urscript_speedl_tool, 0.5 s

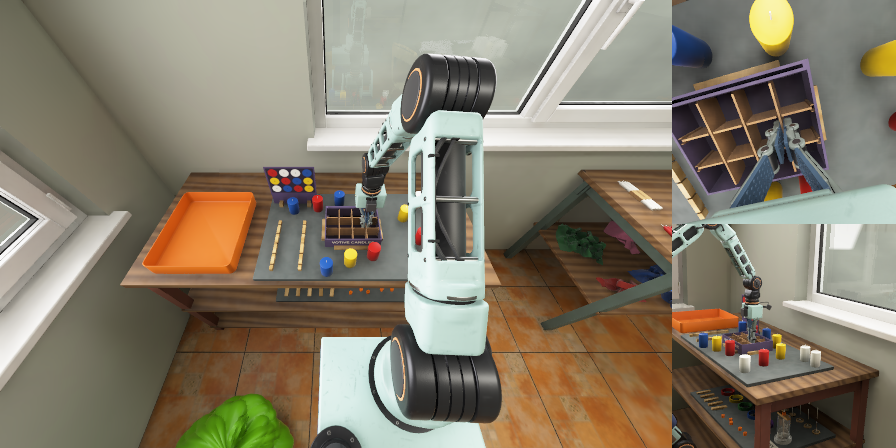R 114 680 541, 0 100 0, 100 0 1, 2. Base. Head 0 52. Camera 736, 0 78 62, 100 0 0

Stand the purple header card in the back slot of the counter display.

speedl(in_tool([0.001, 0.000, 0.000, 0.00, 0.00, 0.00]), a=5)
rq_move(222)
set_base([0.000, 0.000, 0.000])
set_head([0.00, 0.00])
